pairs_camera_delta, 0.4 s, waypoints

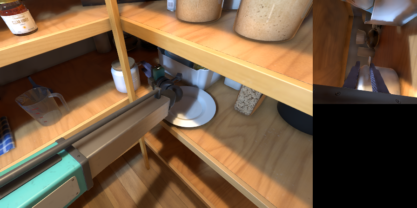R -66 -197 832, -52 -58 62, 5 71 70, 30. Camera 565, -6 -71 -71

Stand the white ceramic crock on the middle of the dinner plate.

position x=-32 y=-24 z=+51 rotation rx=+0.0 ry=-0.5 rz=-0.6
